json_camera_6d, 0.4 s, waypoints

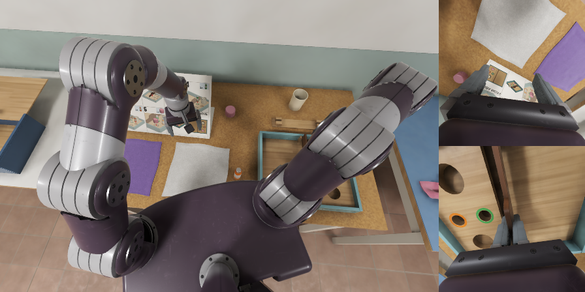R 375 80 840, 1 42 91, -100 -8 4, 12. L -128 -64 759, 0 44 90, -97 23 -11, 94. Base. Camera 869, 0 -44 -90
{"right": {"position": [0.375, 0.080, 0.840], "rotation": [-0.088, 0.904, -0.417, -0.996, -0.077, 0.044], "gripper": 0.012}, "left": {"position": [-0.128, -0.064, 0.759], "rotation": [0.252, 0.868, -0.428, -0.968, 0.226, -0.111], "gripper": 0.094}, "base": [0.000, 0.000, 0.000]}

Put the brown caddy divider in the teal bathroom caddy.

{"right": {"position": [0.375, 0.084, 0.850], "rotation": [-0.089, 0.898, -0.431, -0.996, -0.076, 0.047], "gripper": 0.000}, "left": {"position": [-0.128, -0.064, 0.758], "rotation": [0.252, 0.868, -0.427, -0.968, 0.226, -0.111], "gripper": 0.094}, "base": [0.000, 0.000, 0.000]}
